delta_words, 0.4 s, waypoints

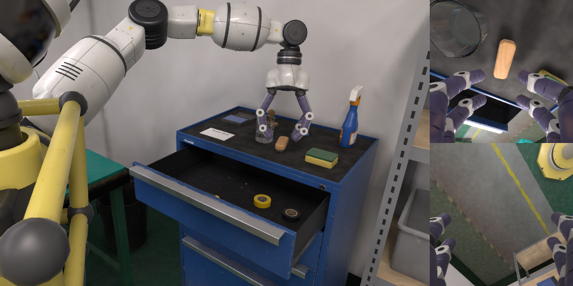R 296 240 -209, 0 100 0, -30 0 95, 202, tips 29 -117 235, 29 116 235, -29 116 235, -29 -116 235. L 245 436 1085, -4 97 -24, 98 0 -17, 66, tips 29 45 235, 29 -46 235, -29 -46 235, -29 46 235. Camera 688, 1 40 92, 100 -1 0

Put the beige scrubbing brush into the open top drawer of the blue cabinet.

R right 0 L right 2 down 42 near 1 tipaway 0 close 26t500485500i500514500m500514500r500486500
